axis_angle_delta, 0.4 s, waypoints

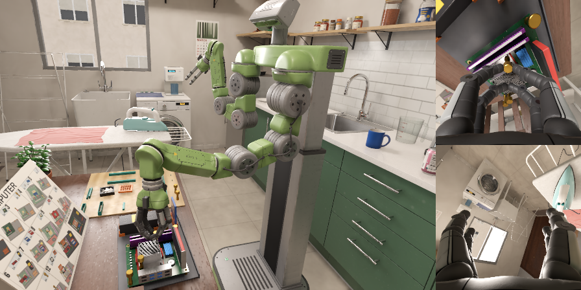R 223 -631 1238, 24 -75 -62, 74 56 -39, 126, tips 18 -74 147, 18 74 147, -18 74 147, -18 -74 147. L 557 300 841, 3 17 -98, -86 51 6, 12, tips 19 13 146, 18 -15 147, -18 -7 143, -18 6 143. Base. Camera 578 986 1381, -28 -90 -34, -96 29 4

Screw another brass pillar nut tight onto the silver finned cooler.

right position: 0.0 0.0 0.0; thumb: 0.0 0.0 0.0; middle: 0.0 0.0 0.0; ring: 0.0 0.0 0.0
left position: 0.7 -1.5 -0.2; rotation: -0.01 0.00 -1.00 56.0; gripper: 0.0; thumb: 0.0 -1.0 -0.4; index: 0.0 1.4 -0.5; middle: 0.0 0.4 -0.2; ring: 0.0 -0.4 -0.2
base: 0.0 0.0 0.0
